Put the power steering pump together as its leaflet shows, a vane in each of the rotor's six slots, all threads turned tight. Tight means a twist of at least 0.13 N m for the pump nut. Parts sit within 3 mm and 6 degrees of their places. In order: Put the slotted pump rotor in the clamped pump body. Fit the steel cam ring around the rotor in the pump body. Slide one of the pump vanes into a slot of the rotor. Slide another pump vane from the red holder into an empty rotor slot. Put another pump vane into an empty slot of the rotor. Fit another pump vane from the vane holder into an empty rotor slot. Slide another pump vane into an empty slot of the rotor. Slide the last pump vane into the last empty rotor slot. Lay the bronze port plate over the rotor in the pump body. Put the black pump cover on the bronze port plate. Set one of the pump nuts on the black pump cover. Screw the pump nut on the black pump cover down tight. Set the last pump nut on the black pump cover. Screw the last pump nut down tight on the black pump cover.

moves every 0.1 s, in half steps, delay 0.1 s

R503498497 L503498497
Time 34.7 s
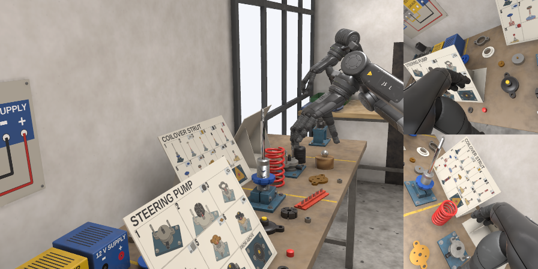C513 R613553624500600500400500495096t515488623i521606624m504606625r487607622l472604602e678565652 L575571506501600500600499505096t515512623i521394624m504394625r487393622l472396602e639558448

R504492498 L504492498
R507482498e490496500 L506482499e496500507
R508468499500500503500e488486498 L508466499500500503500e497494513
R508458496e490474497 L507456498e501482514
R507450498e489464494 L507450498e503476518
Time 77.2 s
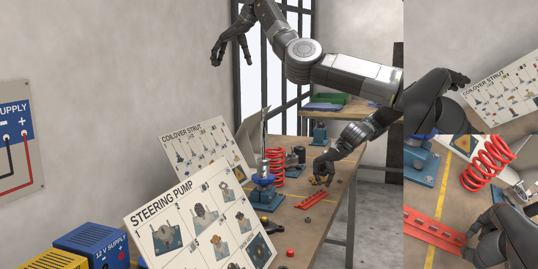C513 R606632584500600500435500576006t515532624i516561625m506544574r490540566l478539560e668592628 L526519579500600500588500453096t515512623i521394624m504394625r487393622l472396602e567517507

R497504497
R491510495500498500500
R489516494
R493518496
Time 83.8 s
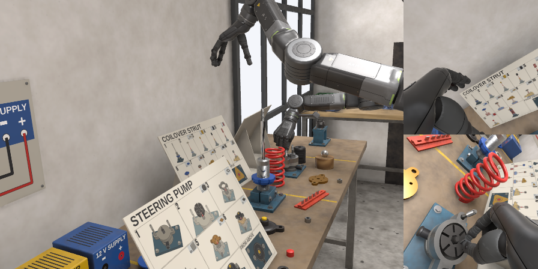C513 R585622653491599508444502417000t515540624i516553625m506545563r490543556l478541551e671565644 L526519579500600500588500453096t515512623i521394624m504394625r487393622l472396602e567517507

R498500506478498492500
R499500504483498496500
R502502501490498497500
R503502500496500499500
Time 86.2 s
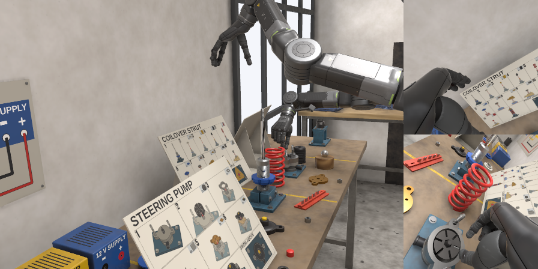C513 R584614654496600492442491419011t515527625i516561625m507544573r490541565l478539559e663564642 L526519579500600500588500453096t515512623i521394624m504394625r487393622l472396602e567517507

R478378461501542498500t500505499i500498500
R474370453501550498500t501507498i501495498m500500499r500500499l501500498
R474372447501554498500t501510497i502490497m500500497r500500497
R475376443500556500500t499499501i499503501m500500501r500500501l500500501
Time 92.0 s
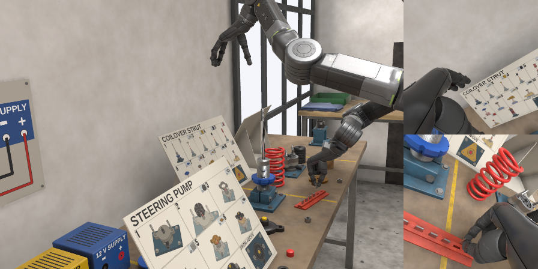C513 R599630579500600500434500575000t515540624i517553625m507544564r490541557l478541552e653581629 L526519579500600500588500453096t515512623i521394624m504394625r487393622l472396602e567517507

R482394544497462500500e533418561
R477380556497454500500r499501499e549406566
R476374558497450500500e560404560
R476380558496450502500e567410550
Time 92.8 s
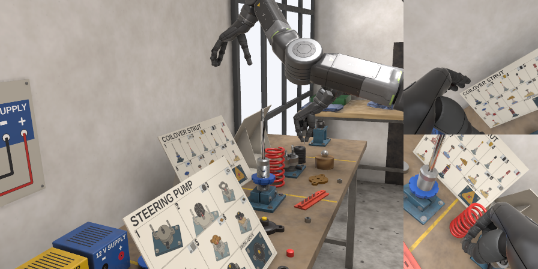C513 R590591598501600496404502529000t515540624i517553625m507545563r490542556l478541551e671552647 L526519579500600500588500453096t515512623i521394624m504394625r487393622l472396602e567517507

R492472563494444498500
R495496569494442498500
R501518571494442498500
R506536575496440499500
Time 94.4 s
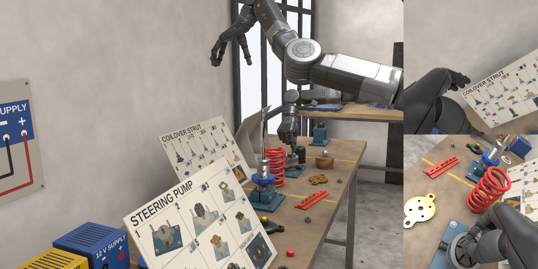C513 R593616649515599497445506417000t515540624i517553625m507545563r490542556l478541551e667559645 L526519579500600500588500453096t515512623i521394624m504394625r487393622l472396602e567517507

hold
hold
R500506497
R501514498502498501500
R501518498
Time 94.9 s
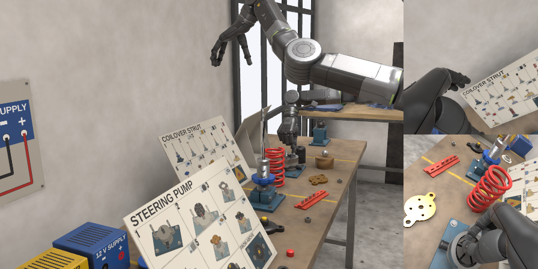C513 R593617649515599498445506417000t515540624i517553625m507545563r490542556l478541551e667559645 L526519579500600500588500453096t515512623i521394624m504394625r487393622l472396602e567517507

R501516498
R501512498
R500506497
R500502497
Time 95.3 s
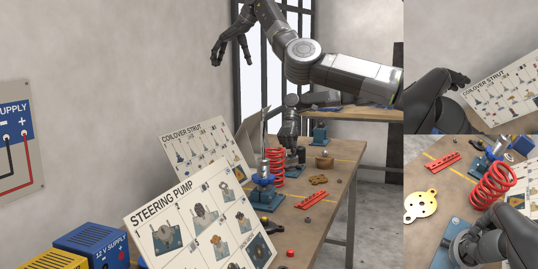C513 R593621650514599498445506417000t515540624i517553625m507545563r490542556l478541551e667561644 L526519579500600500588500453096t515512623i521394624m504394625r487393622l472396602e567517507

R498502496
R495500496
R495500496
R497498497499500504500
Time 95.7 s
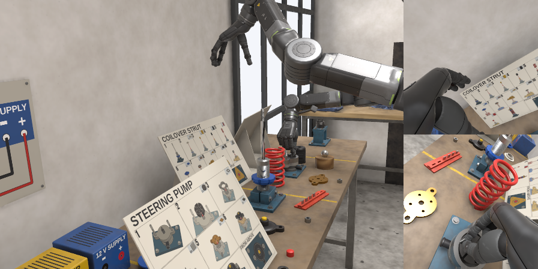C513 R593622649514599498445506417000t515540624i517553625m507545563r490542556l478541551e666562644 L526519579500600500588500453096t515512623i521394624m504394625r487393622l472396602e567517507

R501498498497500510500
R506498499494500516500
R510498500492500522500
R510500500494502523500
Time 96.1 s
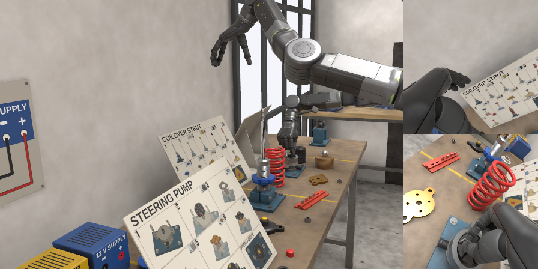C513 R592622649509600496445502416000t515540624i517553625m507545563r490542556l478541551e668562644 L526519579500600500588500453096t515512623i521394624m504394625r487393622l472396602e567517507

R508502499495502519500
R506502499
R504502498499500504500
R501502498
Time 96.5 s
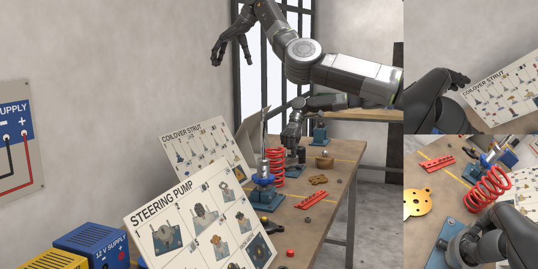C513 R593623650496600493445492417000t515540624i517553625m507545563r490542556l478541551e674565645 L526519579500600500588500453096t515512623i521394624m504394625r487393622l472396602e567517507

hold
hold
Rt501507498i501492497r500501500
Rt500502499i500497499
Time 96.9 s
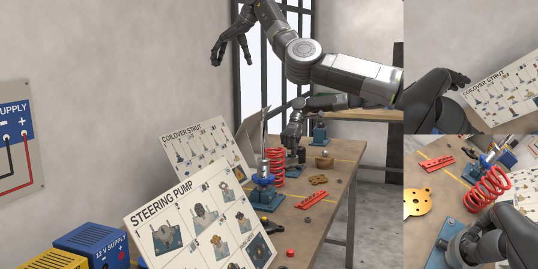C513 R593623650496600492445491417000t515541624i516554626m507545563r490542556l478541551e675565645 L526519579500600500588500453096t515512623i521394624m504394625r487393622l472396602e567517507

Rt500499500i500501500r500499500
Rt500498500i500501500r500499500
Rt500498500i500501500
Rt500497500i500502499
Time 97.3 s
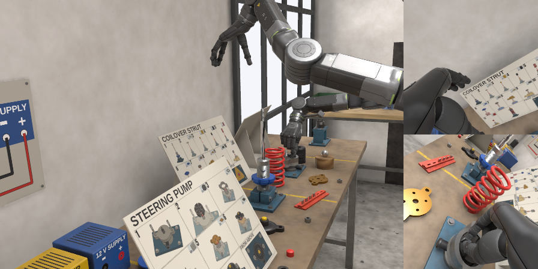C513 R593623650496600492445491417000t516540624i516556626m507545563r490541556l478541551e674565645 L526519579500600500588500453096t515512623i521394624m504394625r487393622l472396602e567517507

Rt500493500i500506499m500500502r500500501l500499501
Rt499491501i499506499m500501504r500499502l500499504
Rt499489501i499505500m500499506r500499506l500499503
Rt499489502i499501501m500497506r500499504l501499506
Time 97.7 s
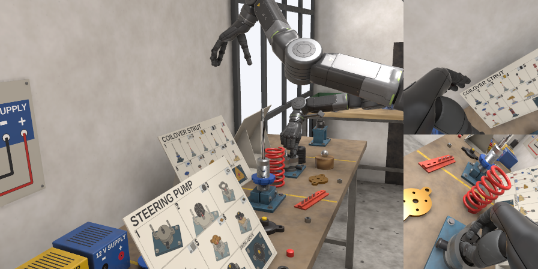C513 R593623650496600492445491417001t516537623i516561625m507545566r490541558l478540553e674565645 L526519579500600500588500453096t515512623i521394624m504394625r487393622l472396602e567517507

R503498497t499490502m499499506r500500503
R503486500i500499500m499500505r500500502l501499504
R501468498r500500505l500500502
R497444495500506500500t500498501m500500502r500500504
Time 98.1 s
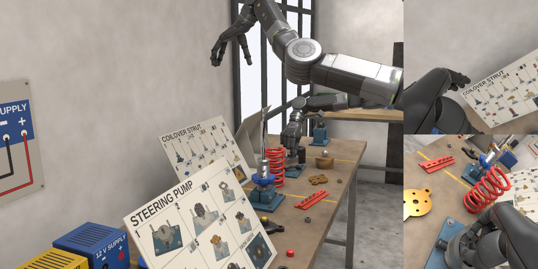C513 R593622650496600493445492417010t514527625i515561626m506544573r490540563l479539559e675564645 L526519579500600500588500453096t515512623i521394624m504394625r487393622l472396602e567517507

R491424485500512500500t501504500r500500502
R481408476500528500500t501505499r500500501e527462514
R470398465501542498500t501505499
R462392455501554498500
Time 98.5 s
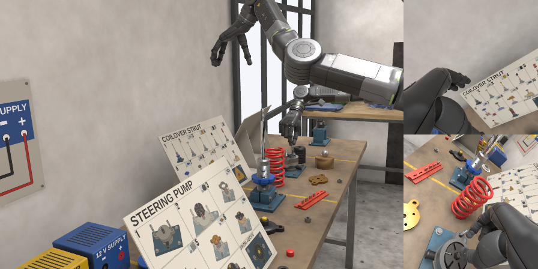C513 R591607647495600493435492425007t515530624i516561625m506544574r490540566l478539559e678560647 L526519579500600500588500453096t515512623i521394624m504394625r487393622l472396602e567517507

R455388450500560500500t500501500
R454388449500562500500
R455390448500564500500
R458396447501562498500
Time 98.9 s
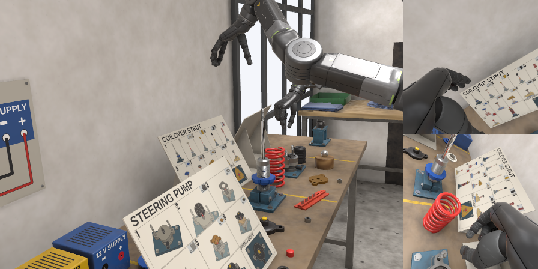C513 R581584637494600497409493460006t515532624i516561625m506544574r490540566l478539559e681549649 L526519579500600500588500453096t515512623i521394624m504394625r487393622l472396602e567517507

R463406444501562498500
R471432440501558498500e466464498
R482460436500554500500e467470496
R496494432498550499500
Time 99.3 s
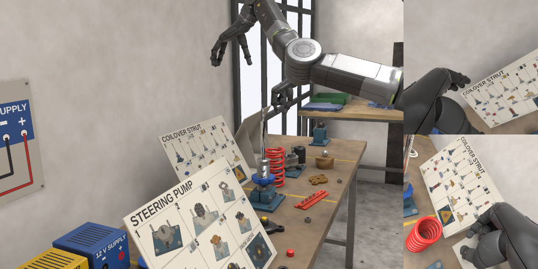C513 R575570627494600500400494497006t515532624i516561625m506544574r490540566l478539559e675542649 L526519579500600500588500453096t515512623i521394624m504394625r487393622l472396602e567517507

R510522425498548499500
R522554420498544499500
R531580415498540499500
R538596412498538499500
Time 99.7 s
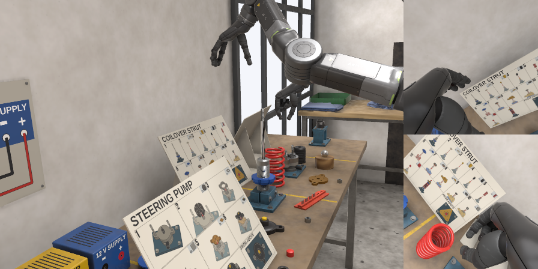C513 R578577614495600501403495524006t515532624i516561625m506544574r490540566l478539559e671543648 L526519579500600500588500453096t515512623i521394624m504394625r487393622l472396602e567517507

R541604412500536497500
R542608411500536497500e447556477
R542608411501536498500
R542606411500538500500
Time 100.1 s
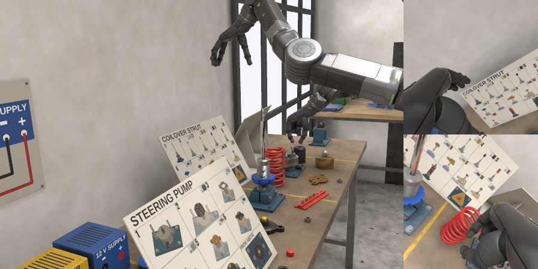C513 R586597598496600501411496546006t515532624i516561625m506544574r490540566l478539559e664553645 L526519579500600500588500453096t515512623i521394624m504394625r487393622l472396602e567517507

R542606411498536499500
R542608411498536499500e440590435
R540608417500536497500
R529596433498530496500
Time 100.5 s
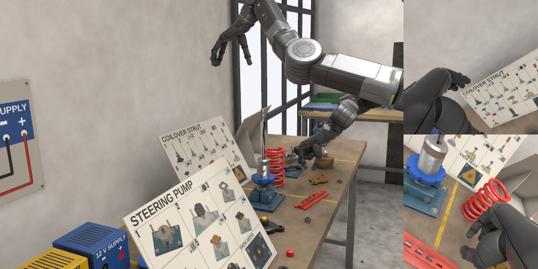C513 R594618581497600502425497566006t515532624i516561625m506544574r490540566l478539559e652569635 L526519579500600500588500453096t515512623i521394624m504394625r487393622l472396602e567517507

R517578451497522495500
R508546475498512496500
R503518490
hold
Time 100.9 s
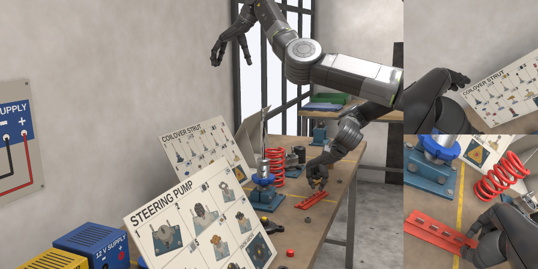C513 R597632573500600501434500576006t515532624i516561625m506544574r490540566l478539559e648582625 L525519579500600500588500453096t515512623i521394624m504394625r487393622l472396602e567517507

hold
hold
R496504499
R490510500
R488518498
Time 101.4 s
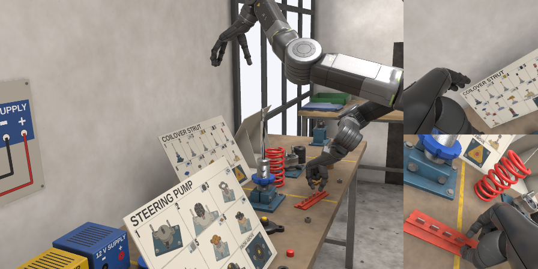C513 R596633573500600501434500576006t515532624i516561625m506544574r490540566l478539559e647582624 L526519579500600500588500453096t515512623i521394624m504394625r487393622l472396602e567517507

R490520500e497500497
R496518499
R498514499
R501508498
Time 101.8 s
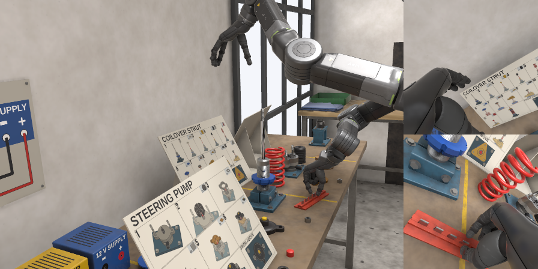C513 R594636573500600501434500575006t515532624i516561625m506544574r490540566l478539559e647582624 L526519579500600500588500453096t515512623i521394624m504394625r487393622l472396602e567517507

hold
hold
R501498498t500502500i500498500
Rt500505500i501496500
hold
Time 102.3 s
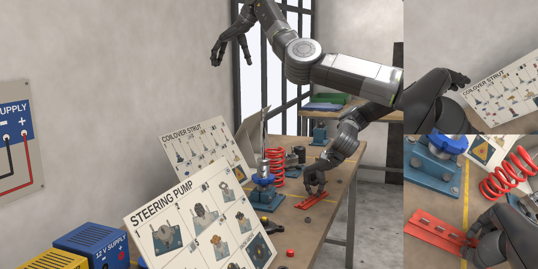C513 R594637573500600501434500575005t515532624i516561625m506544574r490540566l478539559e647583624 L526519579500600500588500453096t515512623i521394624m504394625r487393622l472396602e567517507

Rt500504500i501495500
Rt500504500i500496500
Rt500504500i500496500
Rt500504500i500495500
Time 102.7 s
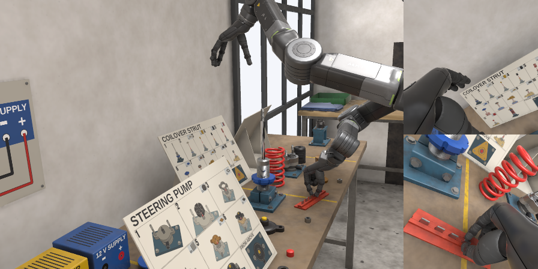C513 R594637573500600501434500575000t515537624i517556626m506544574r490540566l478539559e647583624 L526519579500600500588500453096t515512623i521394624m504394625r487393622l472396602e567517507

Ri500496500
Rt500504498i501496498r500500499l501500500
Rt501508497i502492496m500500497r500500497l501500498
R501496498t501512495i502489495
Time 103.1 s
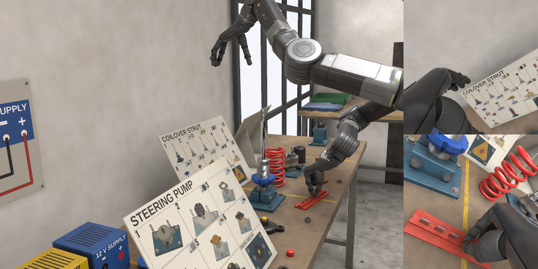C513 R594637573500600501434500575000t515539625i516554626m506544574r490540566l478539559e647583624 L526519579500600500588500453096t515512623i521394624m504394625r487393622l472396602e567517507

R501486498t501511496m500500497r500500497l501500497
R500474500m500500497r500500497
R499464502m500500497r500500497l501500498
R497462503t501509497m500500497r500500497l500500498
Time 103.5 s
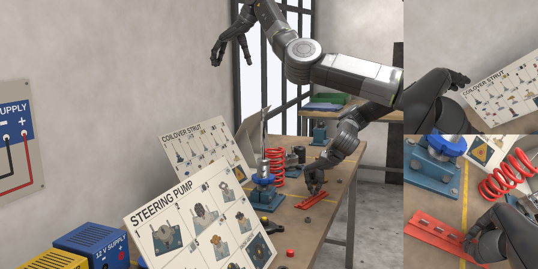C513 R594635573500600501434500575000t515540624i516554625m506544570r490540563l479540556e647582624 L526519579500600500588500453096t515512623i521394624m504394625r487393622l472396602e567517507

R500474500
R500488500m500500497r500500497l500500498
hold
Rm500500497r500501498l500501498
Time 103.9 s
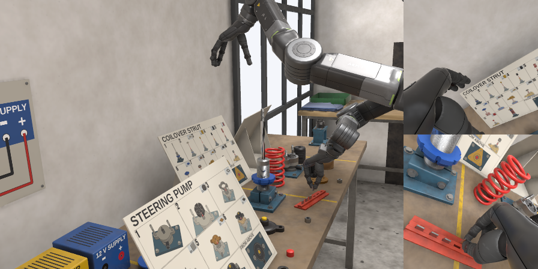C513 R594630574500600501434500575000t515540624i516553625m506544567r490540560l479540554e646581625 L526519579500600500588500453096t515512623i521394624m504394625r487393622l472396602e567517507

hold
R502484510499502502500m500501498r500501499l500501498
R501458530e511470527
R503430559496502502500m500501498r500501499l500501499e528450551
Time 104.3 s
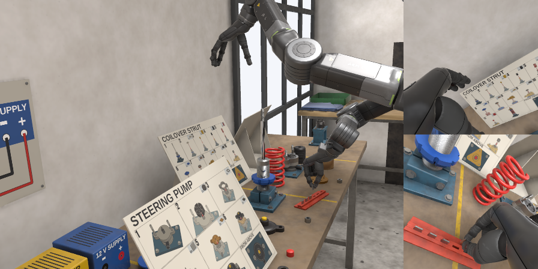C513 R594629575500600500435500576000t515540624i516553625m506544564r490541558l478541552e647580625 L525519579500600500588500453096t515512623i521394624m504394625r487393622l472396602e567517507

R502416589496504502500e551436568
R502416611494506501500e572434572
R501420622493508502500r499501499e585432567
R500434627493510502500e590440558
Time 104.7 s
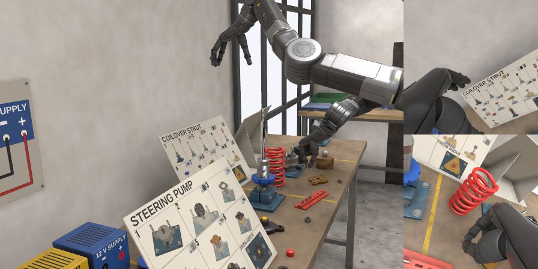C513 R594613593499600497437502578000t515540624i516553625m506545563r490541557l478542551e655569636 L526519579500600500588500453096t515512623i521394624m504394625r487393622l472396602e567517507

R494446630493512505500e587448546
R488464635493514505500
R484484637493516505500
R478504637495518503500
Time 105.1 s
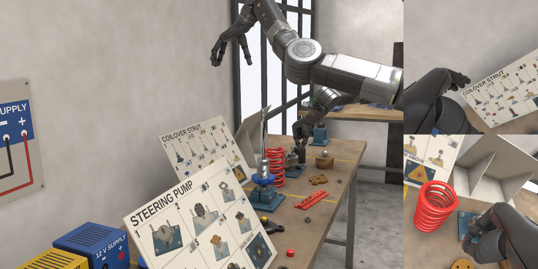C513 R592605618496600492444504582000t515540624i516553625m506545563r490542556l478542551e672559646 L526519579500600500588500453096t515512623i521394624m504394625r487393622l472396602e567517507

R472520635496518505500
R472532619496514505500
R475546596496512505500e504506498
R483546561497508503500
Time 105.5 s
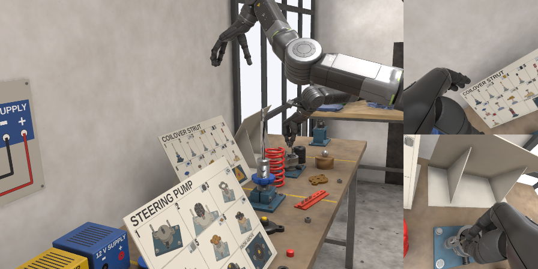C513 R587609643493599488452507588000t515540624i516553625m506545563r490542556l478542551e679558648 L526519579500600500588500453096t515512623i521394624m504394625r487393622l472396602e567517507

R491540529
R497526503
R501512496
hold
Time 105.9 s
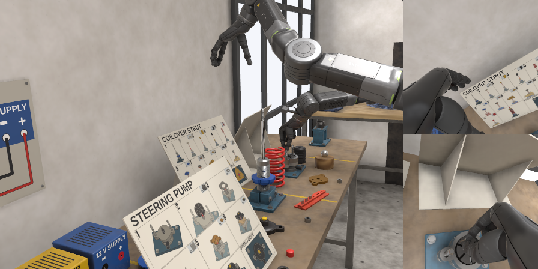C513 R585616649492599488455507589000t515540624i516553625m506545563r490542556l478542551e678559647 L526519579500600500588500453096t515512623i521394624m504394625r487393622l472396602e567517507

hold
hold
R501506498502502501500
R501514498
R503518497500502500500
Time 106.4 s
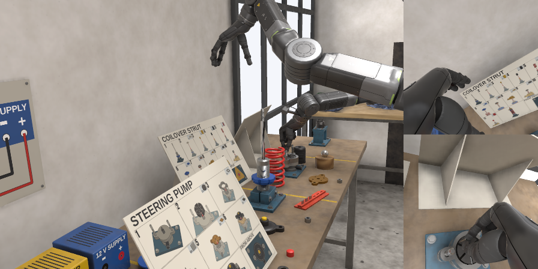C513 R585617649491599488455507589000t515540624i516553625m506545563r490542556l478542551e679560647 L526519579500600500588500453096t515512623i521394624m504394625r487393622l472396602e567517507

R503516497
R501512498
R500508497
R501504498
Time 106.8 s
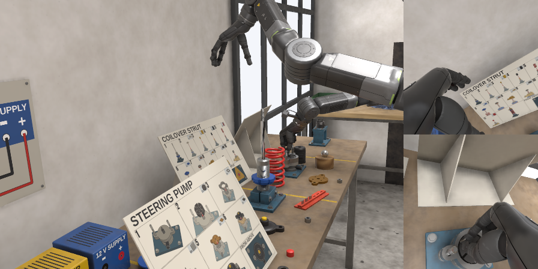C513 R585621649491599488456507589000t515540624i516553625m506545563r490542556l478542551e678561646 L526519579500600500588500453096t515512623i521394624m504394625r487393622l472396602e567517507

R501502498
R503500503
R503500503
R503500503506502499500
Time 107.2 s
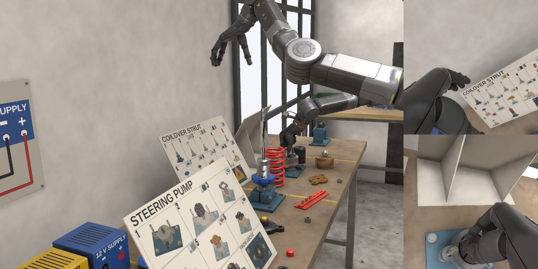C513 R585621650491599488456507589000t515540624i516553625m506545563r490542556l478542551e679562646 L526519579500600500588500453096t515512623i521394624m504394625r487393622l472396602e567517507

R500498497511502499500
R499498492519500495500
R499498489524500493500
R499500489524500493500
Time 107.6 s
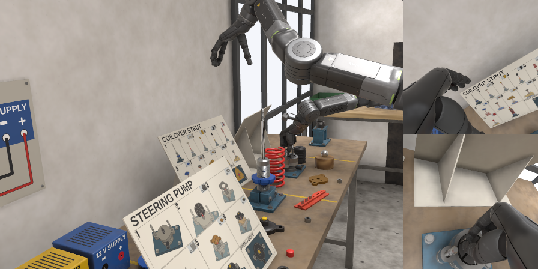C513 R585622650492600495456501590000t515540624i516553625m506545563r490542556l478542551e677562646 L526519579500600500588500453096t515512623i521394624m504394625r487393622l472396602e567517507

R499502489519502495500
R499502492
R501502496
hold
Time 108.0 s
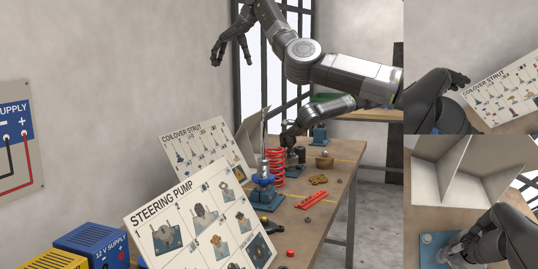C513 R585623649495600507457491590000t515540624i516553625m506545563r490542556l478542551e674564645 L526519579500600500588500453096t515512623i521394624m504394625r487393622l472396602e567517507

hold
hold
Rt501507498i501492497r500501500
Rt500502499i500497499
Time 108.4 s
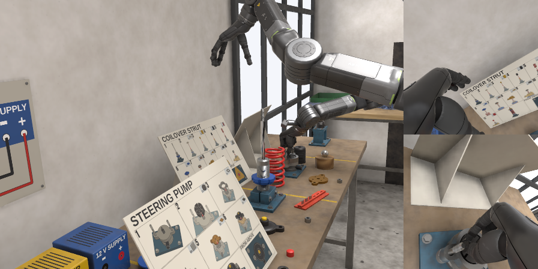C513 R585623649495600507457491590000t515540624i516553625m506545563r490542556l478542551e674564645 L526519579500600500588500453096t515512623i521394624m504394625r487393622l472396602e567517507

Rt500499500i500501500r500499500
Rt500498500i500501500r500499500
Rt500498500i500501500
Rt500497500i500502499
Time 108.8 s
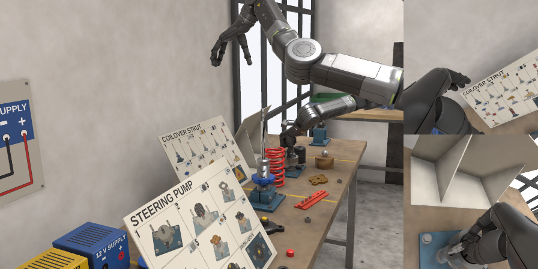C513 R585623649495600507457491590000t515540624i516556626m506545563r490542556l478542551e674564645 L526519579500600500588500453096t515512623i521394624m504394625r487393622l472396602e567517507

Rt500493501i499505500m500500502r500500501l500499501
Rt499491501i499506500r500498503l500500503
Rt499490501m500499507r500499506l500499503
Rt499491501i500502500m500497506r500499504l501498506
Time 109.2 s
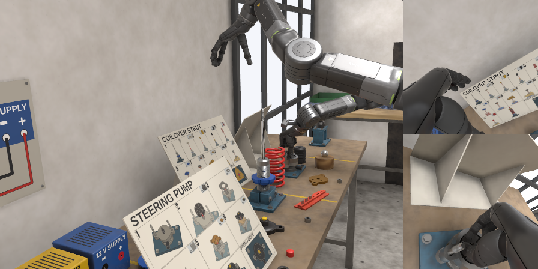C513 R585623649495600507457491590002t515536623i516560625m506545564r490540558l478541553e674564645 L526519579500600500588500453096t515512623i521394624m504394625r487393622l472396602e567517507

R500498497t499492501m500499507r500500503
R500486497m500500505r500500502l500500503
R501472496t500495501r500500502l500500502
R508454491m500500502r500500502e504478508
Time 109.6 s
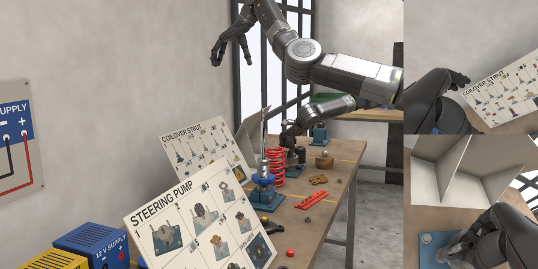C513 R585622649496600507457492590009t514528624i516562625m506543573r490540563l478540558e674564645 L526519579500600500588500453096t515512623i521394624m504394625r487393622l472396602e567517507

R520448482500498500500t501502500i500499500r500500503
R540460461498496499500t501508498i501494498m500500499r500500501l501500500
R556482435497494497500t500503500i500499500m500500501r500500501l501500501
R557504412497492497500t500505499i500496499m500500499l501500500
